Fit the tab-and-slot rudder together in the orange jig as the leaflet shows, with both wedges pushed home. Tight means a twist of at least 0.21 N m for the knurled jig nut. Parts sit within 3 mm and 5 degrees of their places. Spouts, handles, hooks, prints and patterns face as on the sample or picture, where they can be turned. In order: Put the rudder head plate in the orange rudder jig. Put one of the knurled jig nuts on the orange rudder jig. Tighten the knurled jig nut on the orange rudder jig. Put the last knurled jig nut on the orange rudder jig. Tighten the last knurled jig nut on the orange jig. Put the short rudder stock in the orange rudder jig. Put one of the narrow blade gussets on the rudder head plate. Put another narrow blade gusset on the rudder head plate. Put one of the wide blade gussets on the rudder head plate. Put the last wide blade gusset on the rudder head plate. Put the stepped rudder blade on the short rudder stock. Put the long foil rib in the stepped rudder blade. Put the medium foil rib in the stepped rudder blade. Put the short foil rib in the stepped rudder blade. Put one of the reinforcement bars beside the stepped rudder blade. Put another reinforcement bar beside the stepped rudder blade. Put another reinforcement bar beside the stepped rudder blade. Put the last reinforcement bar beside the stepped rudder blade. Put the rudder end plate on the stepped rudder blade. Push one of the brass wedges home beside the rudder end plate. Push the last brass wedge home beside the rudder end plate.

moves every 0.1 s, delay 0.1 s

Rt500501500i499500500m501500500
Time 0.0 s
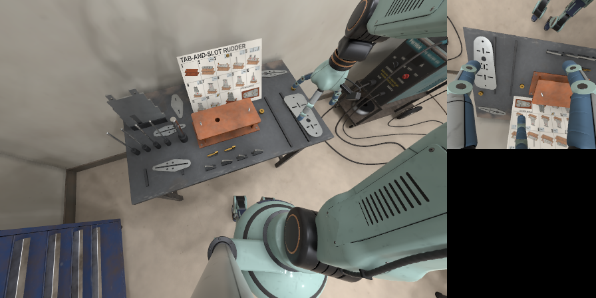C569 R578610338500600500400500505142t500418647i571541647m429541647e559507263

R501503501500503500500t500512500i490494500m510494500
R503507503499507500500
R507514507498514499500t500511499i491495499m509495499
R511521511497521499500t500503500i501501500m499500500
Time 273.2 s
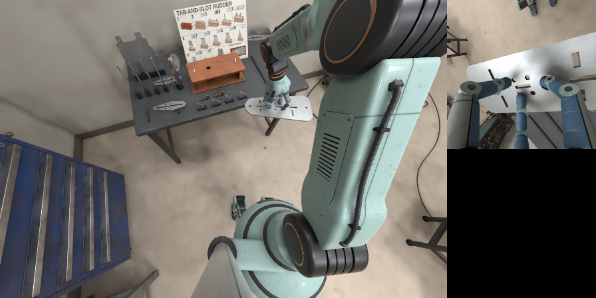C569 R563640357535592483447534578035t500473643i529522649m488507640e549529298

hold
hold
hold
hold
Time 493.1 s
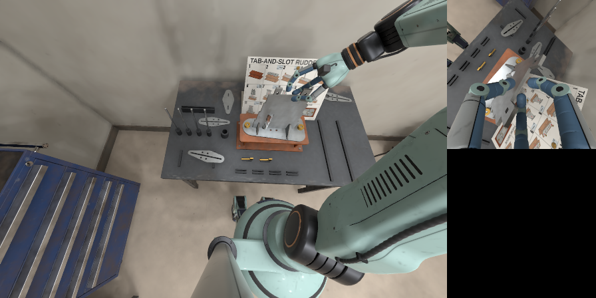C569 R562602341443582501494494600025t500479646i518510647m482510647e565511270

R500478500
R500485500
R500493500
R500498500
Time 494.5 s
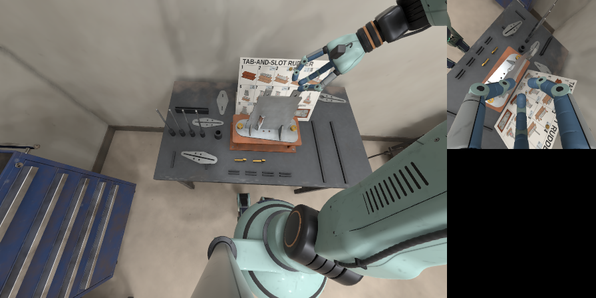C569 R562592341443582501494494600025t500479646i518510647m482510647e564509266

B507465500
B507465500
B507467500
B507470499
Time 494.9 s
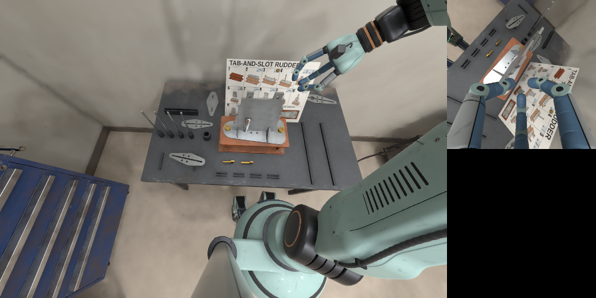C569 R562592341443582501494494600025t500479646i518510647m482510647e564509266

B506474499
B505479500
B503484500
B502490500
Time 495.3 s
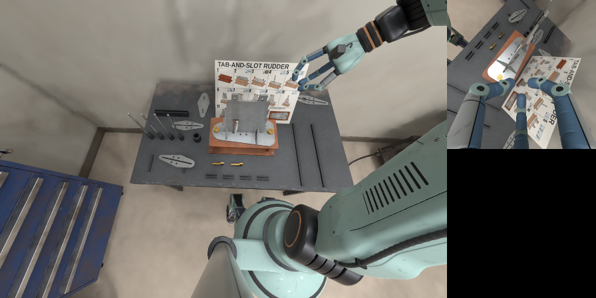C569 R562592341443582501494494600025t500479646i518510647m482510647e564509266

hold
hold
hold
hold
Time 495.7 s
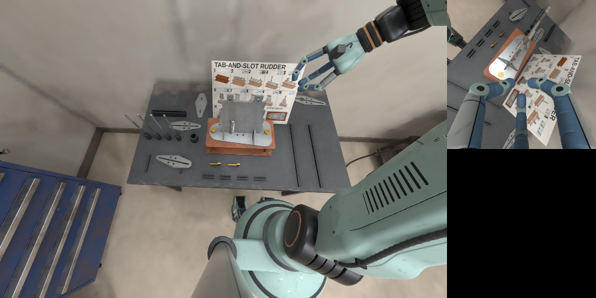C569 R562592341443582501494494600025t500479646i518510647m482510647e564509266

hold
hold
hold
R507507506499503499500t500494500i505503499m494503500
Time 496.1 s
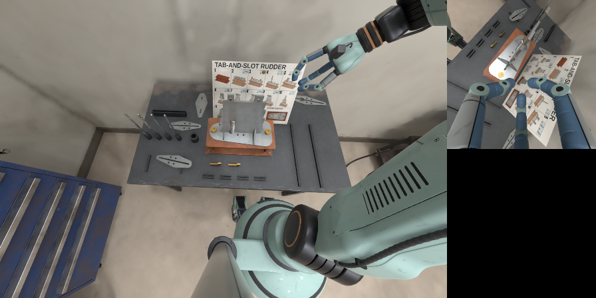C569 R562592341443582501494494600025t500479646i518510647m482510647e564509266

R515515512498507498500t500482500i515509499m484509500
R525524521498513497500t500471500i525515499m474515500
R532531527497517496500t500464500i532519500m468519500
R537535530497519496500t500472500i527515500m474515500
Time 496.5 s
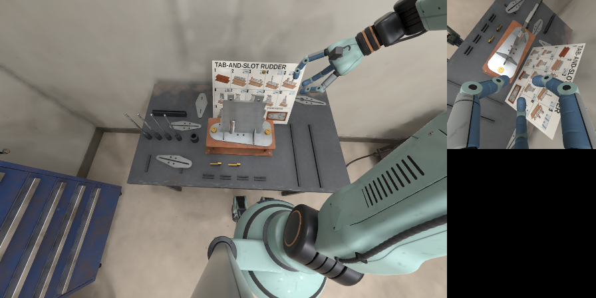C569 R568598346445584505504496600055t500463647i530517647m470517647e567511271

R538537532497519496500t500483500
R538536531498519496500
R538537531498520496500
R538536531499520497500i501501500
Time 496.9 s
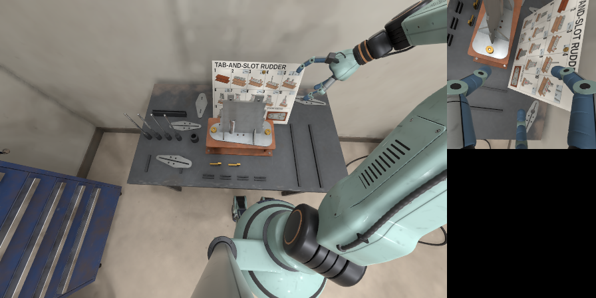C569 R584613360453587515531500595112t500436647i556532647m445532647e575520282

R538537532499521497500
R539537532500521498500
R538536531500520498500
R538537531500520499500
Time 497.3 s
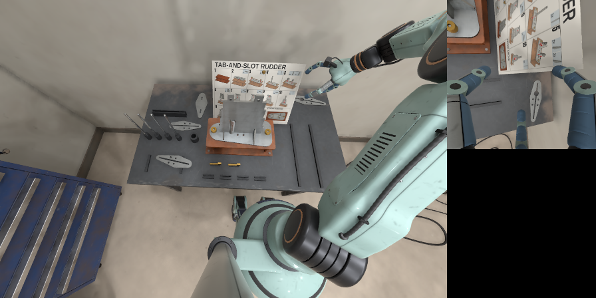C569 R601629374462589526558501582114t500435647i557533647m444532647e584531293

R538537532501521499500
R538537532502521500500
R538536532502520500500
R538537532502520500500
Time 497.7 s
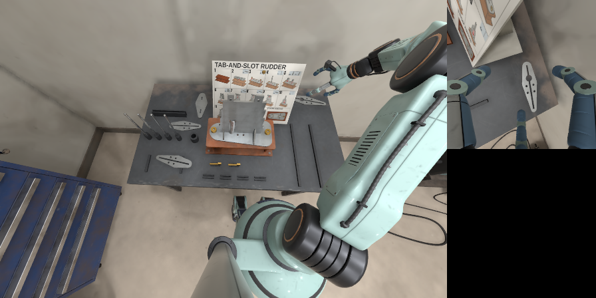C569 R618645387471589536579501561114t500435647i557533647m444532647e593547302

R537536531503520501500
R534534528503518501500
R528530524503515501500
R517524515503509500500
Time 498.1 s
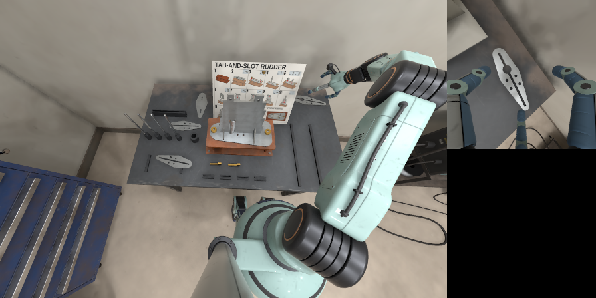C569 R633661401481588544593502537114t500435647i557533647m444532647e601568308

R507518506502504500500
R501509502
R500503501
R500500501500500499500
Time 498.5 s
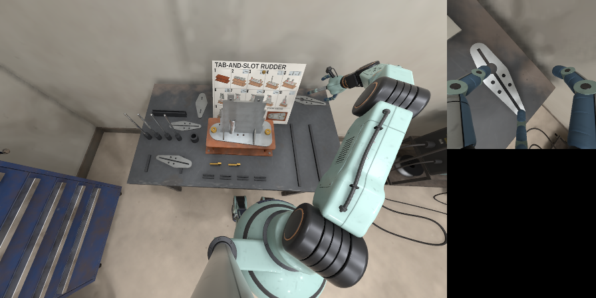C569 R638669405484586548596502528114t500435647i557533647m444532647e603578310

hold
hold
R500506500
R499511500
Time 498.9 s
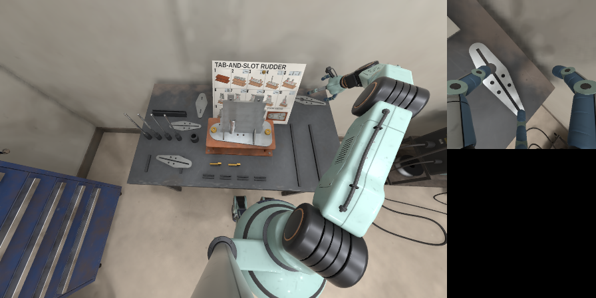C569 R638669405485587548596501528114t500435647i557533647m444532647e603578310

R499512500
R500510500500501500500
R500507500
R500502500
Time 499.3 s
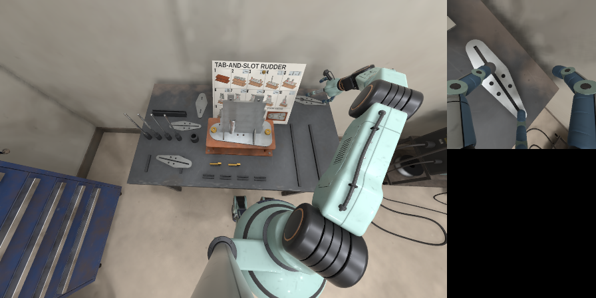C569 R638673405485587548596501528114t500435647i557533647m444532647e603581310

hold
hold
hold
R500502500
R500505500
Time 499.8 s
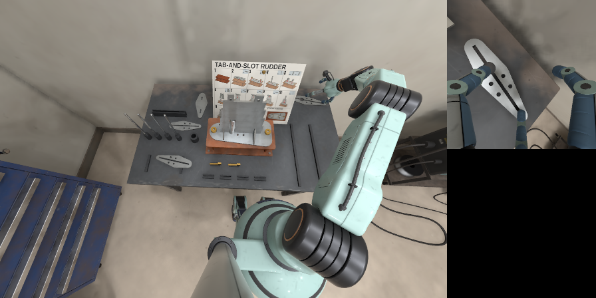C569 R638674405485587548596501528114t500435647i557533647m444532647e603581310

R500506500
R500500500m499501500
hold
hold
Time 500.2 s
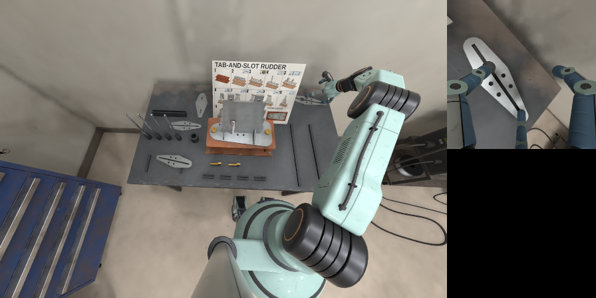C569 R638675405486587548596501528114t500435647i557533647m444532647e603582311

hold
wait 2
R500500499
R499501494500498501500m499500499
R498501488501496501500
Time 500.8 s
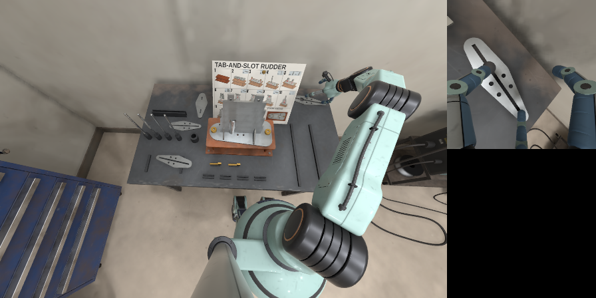C569 R638675404485587548596501528114t500435647i557533647m444533647e603581310

R498501483501494500500
R496501481500492500500m498500500
R495501480499489501500
R495501479499487501500m496500500
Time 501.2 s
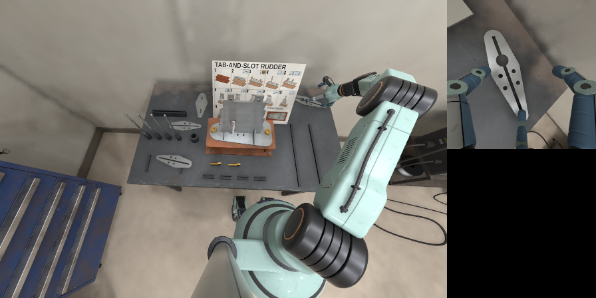C569 R636675397480586547592501538113t500435647i557533647m446533646e604576309

R495501478500485500500
R494500478500483500500m495500500
R495500477500482501500m495499500
R496501477500482501500m495499500
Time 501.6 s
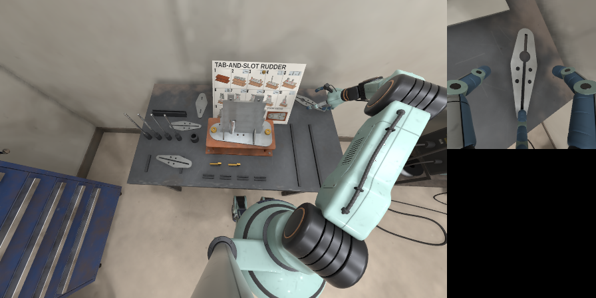C569 R634675388470586541581501559114t500435647i557533647m445534647e606573306

R496501477499483500500
R497501477499483500500m494498499
R498501478499484501500
R498501479499487501500m493498499
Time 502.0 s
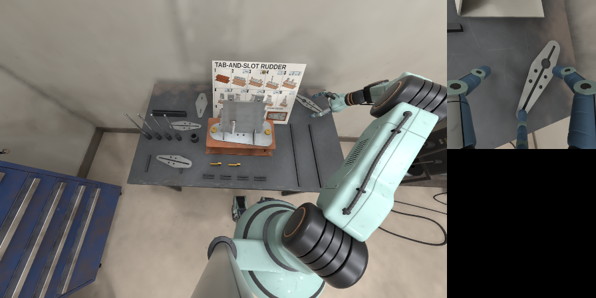C569 R632675377460586531563501578114t500435647i557533647m446534647e609572304

R498501479499490500500m493497499
R498501481499492501500m492497499
R498501484499494501500
R499501487499497500500m493497499
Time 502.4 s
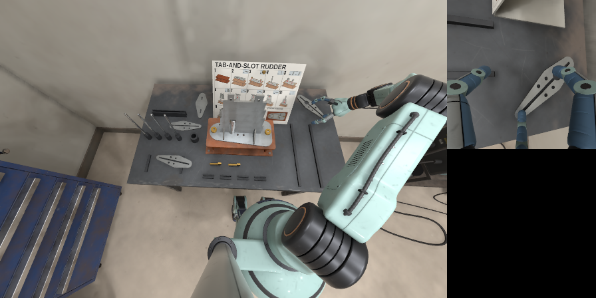C569 R631675369456586524550501587114t500435647i557533647m444533647e610570302

R499501493499499500500
hold
R500501500
hold
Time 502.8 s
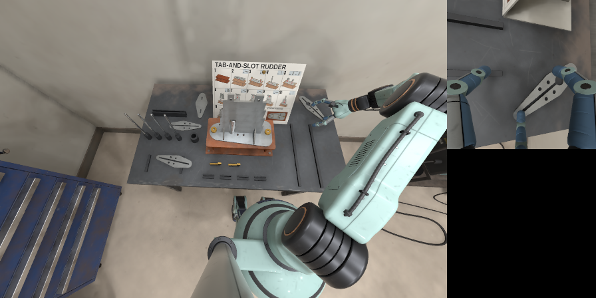C569 R631675366455587523547501588115t500435647i557533647m442532646e610568302

R500501501500501501500
R500501501m497500500
R500501500m498500500
R499501494
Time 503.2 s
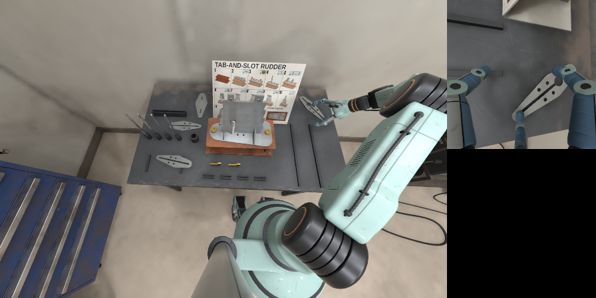C569 R631675366455586523548501588115t500435647i557533647m441531646e610568302

R498502488500500500500m499501500
R497502484
R497501482m498498500
R497501482
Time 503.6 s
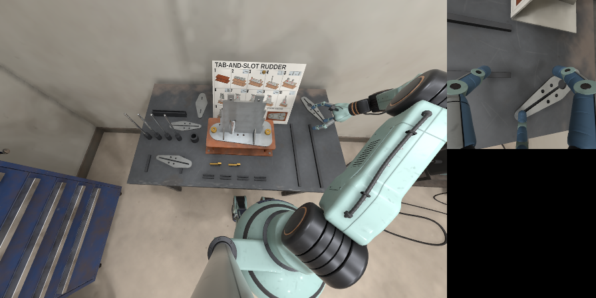C569 R630675361455586523547500588115t500435647i557533647m444535646e610565300

R497501482m497496500
R497501482
R497501481
R498501481m496495500
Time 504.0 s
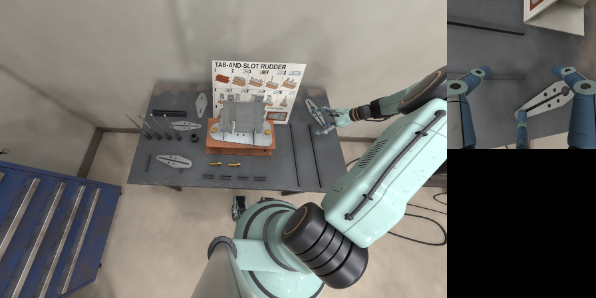C569 R628675353455586523547500588114t500435647i557533647m445534647e610560297

R498501481
R497501481m495495500
R497501482m495495500
R497501482m495495500
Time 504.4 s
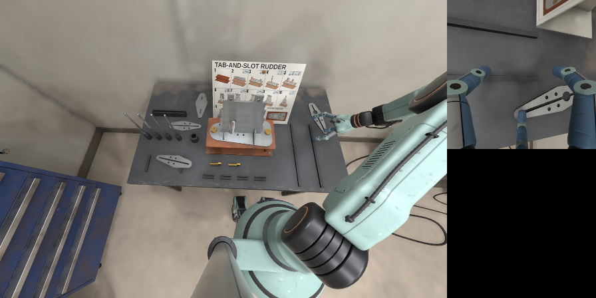C569 R627675345455586524547500588114t500435647i557533647m445533647e611555294

R497501482m494495500
R497501481
R497501481
R497501481
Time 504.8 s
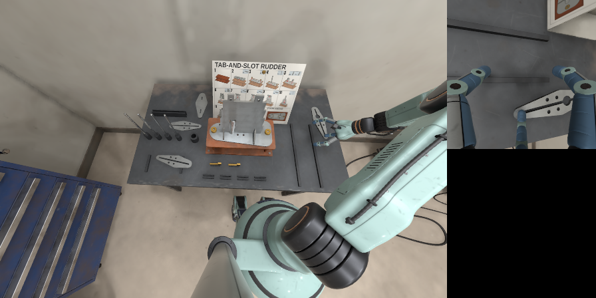C569 R626675337455586524547500588114t500435647i557533647m444533647e611552292

R497501482
R497502482m495495499
R498502482
R497501481
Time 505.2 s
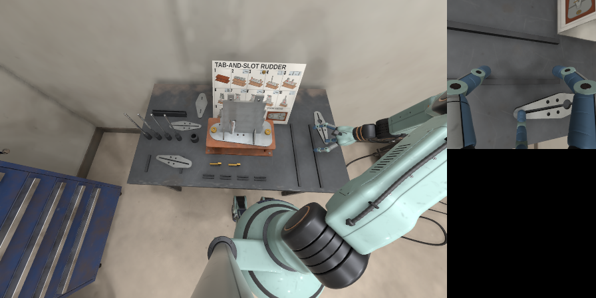C569 R625675329455586524547500588114t500435647i557533647m444533647e612549289

R497501481
R497501481
R497501482
R497501482
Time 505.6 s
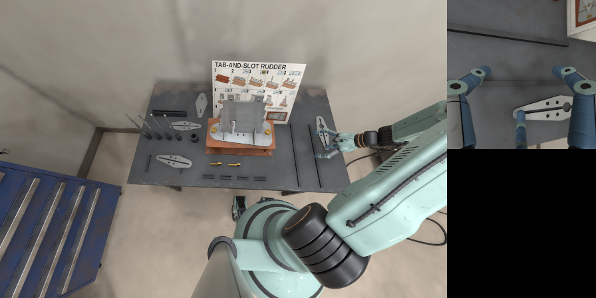C569 R623675321455586523547500588115t500435647i557533647m443532646e612546286

R497501482m496497500
R498502484
R498502487
R499501493
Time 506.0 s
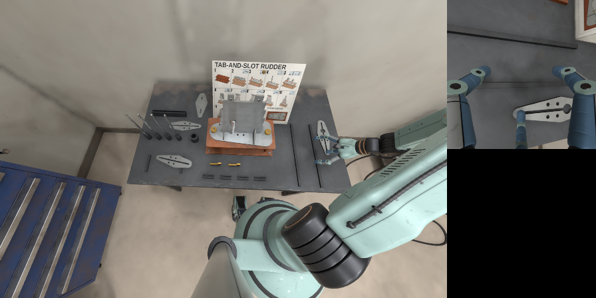C569 R622675314455586524547500588115t500435647i557533647m443533646e613544283

hold
hold
Rm497498500
hold
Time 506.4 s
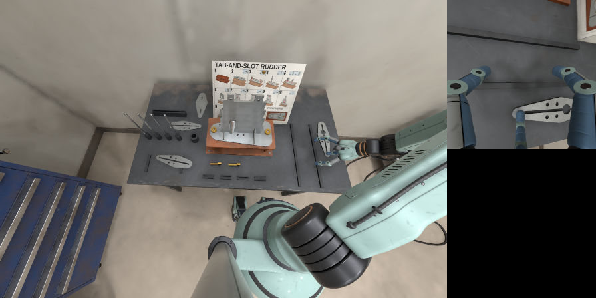C569 R622675313455586523547501588114t500435647i557533647m442531646e613543282

hold
R500502495m498500500
R499502488
R499501484m497499500
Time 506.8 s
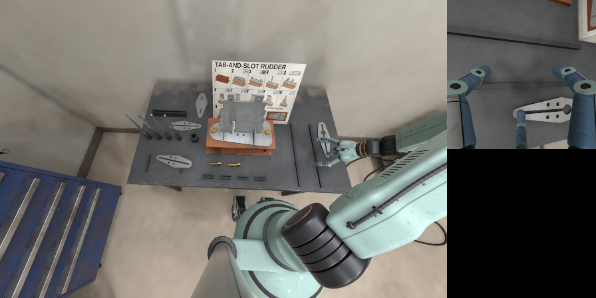C569 R622675311455586523547501588114t500435647i557533647m444533647e614543281

R499501483
R499501483
R499501482
R498501482
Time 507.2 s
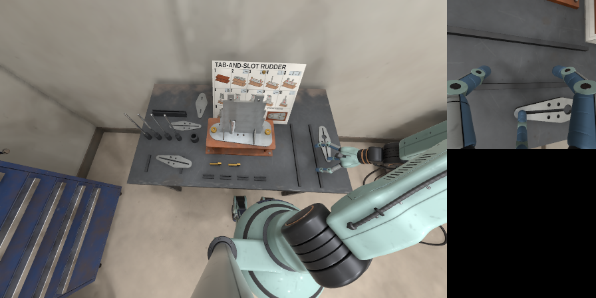C569 R621675304455586523547500588115t500435647i557533647m444534647e615542278

R498501482m496496500
R498501483m496495500
R497501482
R497501482
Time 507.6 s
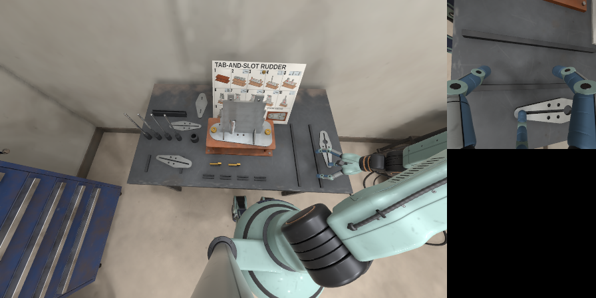C569 R620675297455586523547500588115t500435647i557533647m444534647e616540275

R497501482m495494500
R498502483
R498502482
R499501482
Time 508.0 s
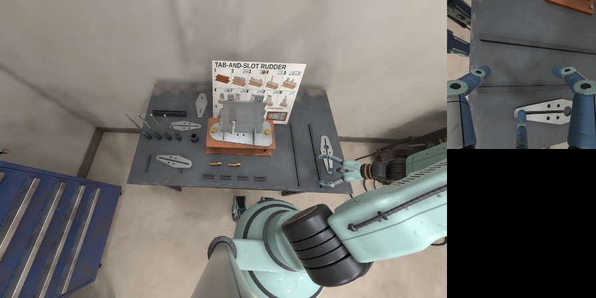C569 R619675289455586524547500588114t500435647i557533647m444534647e617539271

R500501481499500501500m495494499
R502502481499498501500
R504502481499496501500
R507501481499494500500
